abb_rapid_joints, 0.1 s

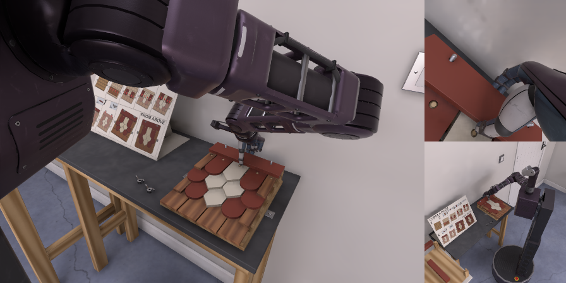R joints 53 61 -86 103 23 -60 87, 487 -302 65, 0 -3 -100, 92 -38 1, 51, tips 13 7 105, 19 71 105, 5 71 106, -8 35 47, -18 35 43. Torso joints 768. Base. Camera -153 -272 475, 86 11 -50, 16 -98 6
MoveAbsJ [53.2,61.5,-86.1,102.8,23.3,-60.0,87.3], vmax, fine, tool0;
g_MoveTo 50.9;
Set_thumb [12.6,7.4,104.5];
Set_index [19.4,70.8,105.2];
Set_middle [5.4,70.9,105.6];
Set_ring [-8.3,35.5,47.0];
Set_little [-18.3,35.4,42.9];
Set_torso [768.0];
Set_base [0.0,0.0,0.0];

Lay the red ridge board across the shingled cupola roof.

MoveAbsJ [53.2,61.6,-86.1,103.0,23.4,-60.1,87.3], vmax, fine, tool0;
g_MoveTo 53.0;
Set_thumb [12.5,5.2,104.5];
Set_index [19.5,73.0,105.2];
Set_middle [5.4,73.0,105.6];
Set_ring [-8.4,35.6,46.7];
Set_little [-18.1,35.5,43.0];
